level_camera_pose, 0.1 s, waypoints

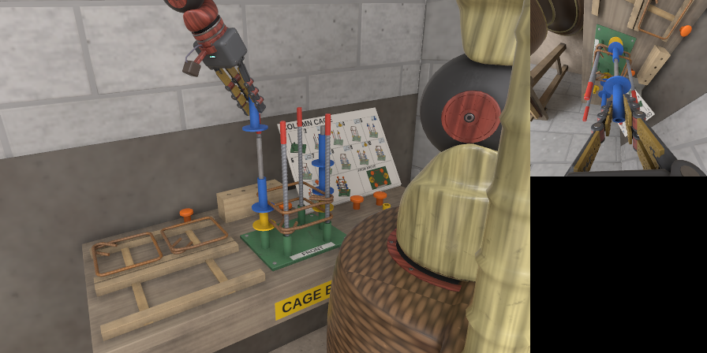R -33 130 832, 38 82 43, -74 -1 67, 20. Base. Camera 518, -2 35 94, 100 5 0
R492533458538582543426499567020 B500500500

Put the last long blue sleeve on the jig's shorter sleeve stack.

R493537459538582543426500567000 B500499500
